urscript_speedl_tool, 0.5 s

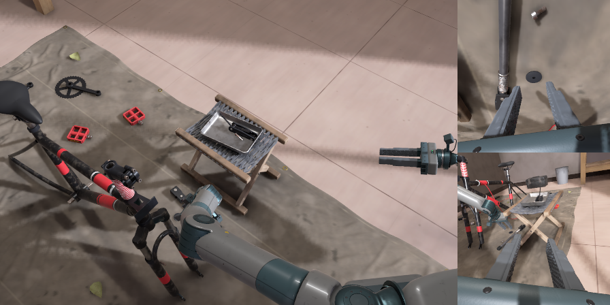R 533 1240 878, -94 26 23, 31 33 89, 45. L -168 1531 815, -43 87 25, -49 0 -87, 44. Camera 1596, 1 81 58, 100 -1 0

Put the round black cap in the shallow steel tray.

speedl(in_tool([0.000, 0.000, 0.000, 0.00, 0.00, 0.00]), a=5) # right
rq_move(166) # right
speedl(in_tool([-0.013, -0.003, 0.040, -0.03, 0.09, -0.05]), a=5) # left
rq_move(168) # left
